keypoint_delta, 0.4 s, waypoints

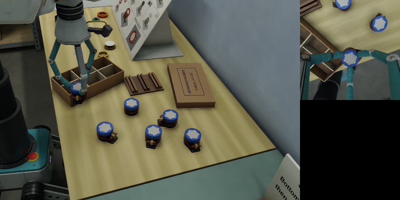R -160 526 653, 0 100 0, -54 0 -84, 38, tips 0 -25 199, 23 13 199, -22 13 199. Base. Camera 624, 4 66 75, 100 -6 0

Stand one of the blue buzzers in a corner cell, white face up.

R482501550509500468491500535t500513497i483490494m516490495 B500501500
